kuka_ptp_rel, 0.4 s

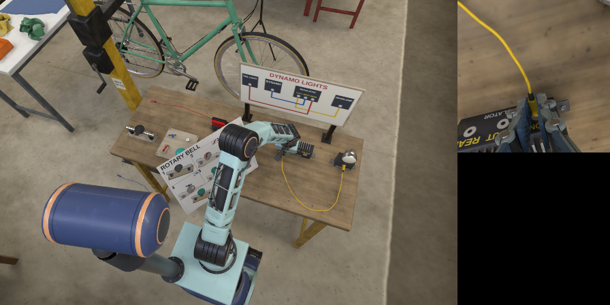R joints -3 42 -25 100 40 31 -47, 591 -138 903, 26 -1 -96, 0 100 -1, 10. Torso joints 384. Base. Camera -75 -128 2066, 43 19 -88, 33 -94 -4

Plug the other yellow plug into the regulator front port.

PTP_REL {A1 0.03, A2 0.25, A3 0.02, A4 -0.56, A5 -0.26, A6 0.25, A7 0.40}
GRIP(0.0)
